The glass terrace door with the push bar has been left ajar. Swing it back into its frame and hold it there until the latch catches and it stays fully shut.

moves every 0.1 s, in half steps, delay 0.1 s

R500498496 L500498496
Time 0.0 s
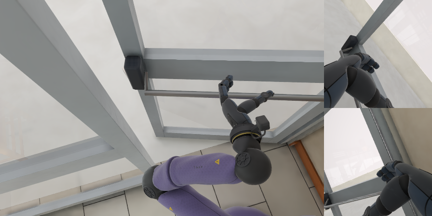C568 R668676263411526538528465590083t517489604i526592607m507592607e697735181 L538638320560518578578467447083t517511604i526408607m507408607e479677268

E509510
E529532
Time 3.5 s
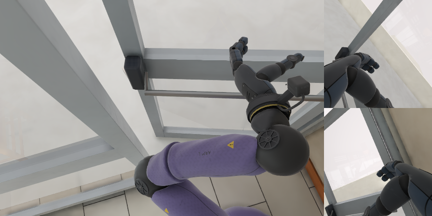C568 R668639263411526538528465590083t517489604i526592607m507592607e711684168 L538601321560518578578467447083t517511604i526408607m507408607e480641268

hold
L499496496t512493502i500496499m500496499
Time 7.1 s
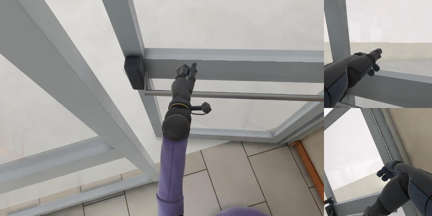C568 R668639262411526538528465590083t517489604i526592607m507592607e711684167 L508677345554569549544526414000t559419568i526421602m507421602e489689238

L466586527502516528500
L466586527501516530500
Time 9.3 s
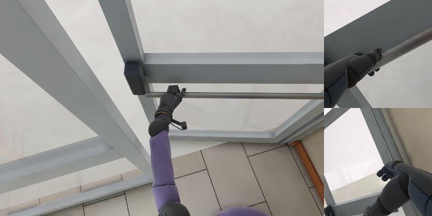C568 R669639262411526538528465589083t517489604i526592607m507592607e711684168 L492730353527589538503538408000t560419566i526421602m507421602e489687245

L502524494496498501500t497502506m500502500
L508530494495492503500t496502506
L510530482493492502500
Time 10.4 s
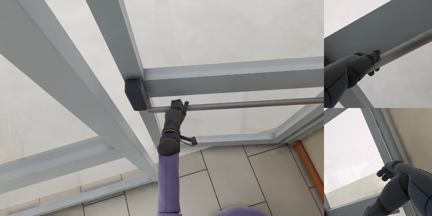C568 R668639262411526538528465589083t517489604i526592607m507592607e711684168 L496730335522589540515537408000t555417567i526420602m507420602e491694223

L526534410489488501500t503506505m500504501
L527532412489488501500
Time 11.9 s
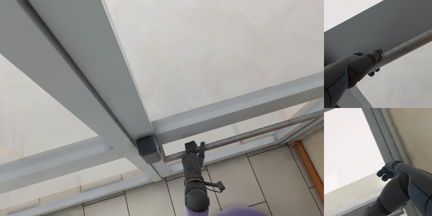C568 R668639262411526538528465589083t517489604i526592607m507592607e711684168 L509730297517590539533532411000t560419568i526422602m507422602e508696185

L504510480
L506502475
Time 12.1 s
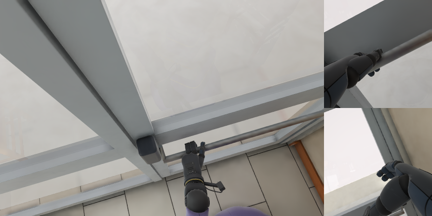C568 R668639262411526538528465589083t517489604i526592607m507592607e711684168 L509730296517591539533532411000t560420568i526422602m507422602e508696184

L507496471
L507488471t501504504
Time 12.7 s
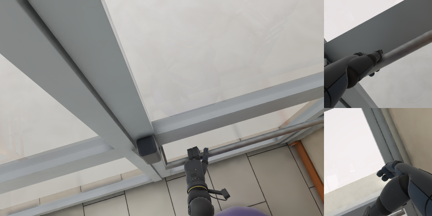C568 R668639262411526538528465589083t517489604i526592607m507592607e711684168 L511725290516592537534530411000t559421570i526422602m507422602e509693178

L488444511521498507500t499497497
L487440502525502506500
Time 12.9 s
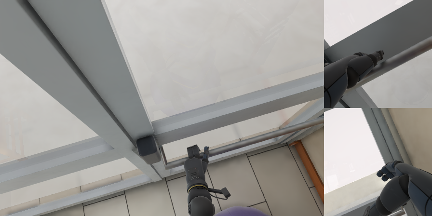C568 R668639262411526538528465590083t517489604i526592607m507592607e711684168 L511720291514591540533534412000t560423572i526422602m507422602e509693179

L484442491525504506500t499497497
L479446481526506504500
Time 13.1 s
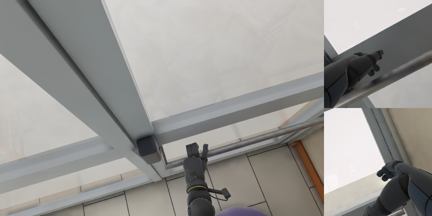C568 R668639262411526538528465590083t517489604i526592607m507592607e711684168 L509714292512587548532542415000t559420570i526421602m507421602e509692177

L474450477528506504500
L470452476528508504500
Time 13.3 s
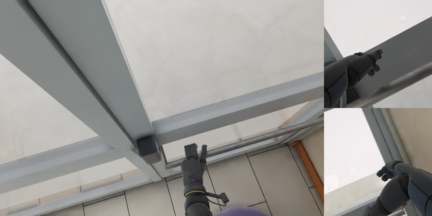C568 R668639262411526538528465589083t517489604i526592607m507592607e711684168 L508709291512583554530549418000t559419569i526421602m507421602e508688173

L468454473528508504500
L472462477524506503500
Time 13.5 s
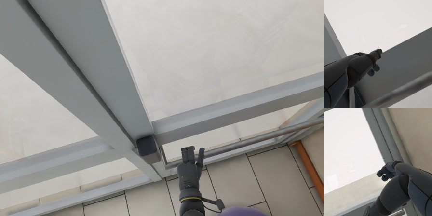C568 R668639262411526538528465589083t517489604i526592607m507592607e711684168 L504703288512576564527559424000t559419568i526421602m507421602e505683169

L480472483518504503500
L488482490510502501500
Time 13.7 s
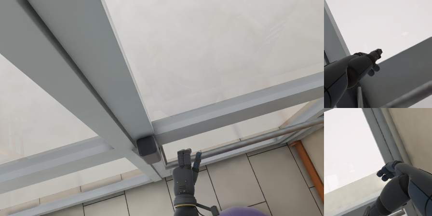C568 R668639262411526538528465589083t517489604i526592607m507592607e711684168 L501698286513570570524566429000t559419568i526421602m507421602e503677166

hold
hold
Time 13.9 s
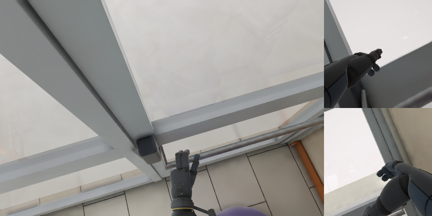C568 R668639262411526538528465589083t517489604i526592607m507592607e711684168 L500696285513567573523569432000t559419568i526421602m507421602e502675165

hold
hold
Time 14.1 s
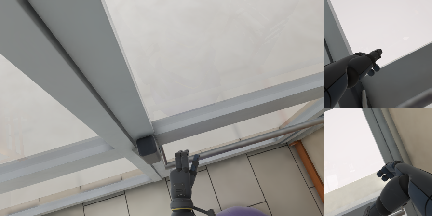C568 R668639262411526538528465589083t517489604i526592607m507592607e711684168 L500696285513567573523569432000t559419568i526421602m507421602e502675165

hold
hold
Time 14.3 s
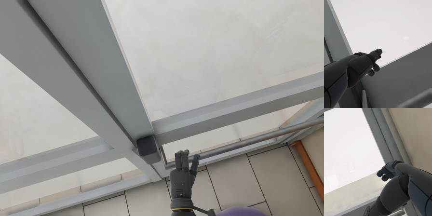C568 R668639262411526538528465589083t517489604i526592607m507592607e711684168 L500696285513567573523569432000t559419568i526421602m507421602e502675165

hold
hold
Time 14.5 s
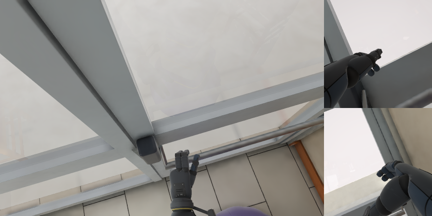C568 R668639262411526538528465589083t517489604i526592607m507592607e711684168 L500696285513567573523569432000t559419568i526421602m507421602e502675165

hold
hold
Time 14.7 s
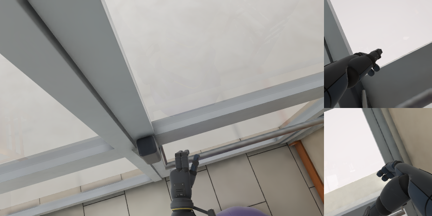C568 R668639262411526538528465589083t517489604i526592607m507592607e711684168 L500696285513567573523569432000t559419568i526421602m507421602e502675165

done
